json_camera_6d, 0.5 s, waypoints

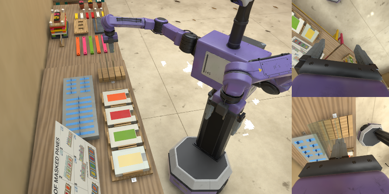R -233 -318 1616, 0 73 68, 97 -15 17, 2. L 266 91 839, -2 73 68, 72 49 -50, 94. Base. Camera 1054, 2 -73 -68
{"right": {"position": [-0.233, -0.318, 1.616], "rotation": [-0.228, -0.665, 0.711, 0.974, -0.153, 0.169], "gripper": 0.002}, "left": {"position": [0.266, 0.091, 0.839], "rotation": [0.696, -0.475, 0.538, 0.718, 0.485, -0.500], "gripper": 0.094}, "base": [0.000, 0.000, 0.000]}

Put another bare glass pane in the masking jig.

{"right": {"position": [-0.182, -0.206, 1.460], "rotation": [-0.039, -0.892, 0.450, 0.969, 0.076, 0.235], "gripper": 0.000}, "left": {"position": [0.266, 0.091, 0.839], "rotation": [0.696, -0.475, 0.539, 0.718, 0.486, -0.499], "gripper": 0.094}, "base": [0.000, 0.000, 0.000]}
